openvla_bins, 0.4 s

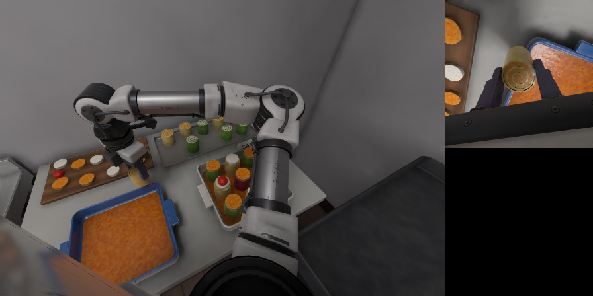R -244 69 507, 0 70 71, 86 36 -36, 43. Base. Head 22 45. Camera 508, 0 -71 -71

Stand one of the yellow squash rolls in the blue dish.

99 179 78 128 128 128 92 128 128 128 128 128
